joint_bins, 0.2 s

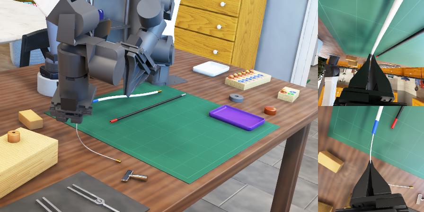R joints 33 11 115 58 76 75, 250 -82 38, -18 16 -97, 68 74 0, 0. L joints 52 -39 156 22 76 -15, 174 104 38, 20 -65 -73, 96 30 -1, 5. Camera 1035 -569 445, -69 62 -37, 64 76 10

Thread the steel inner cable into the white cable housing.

148 117 136 121 127 168 0 128 128 128 128 128 128 0
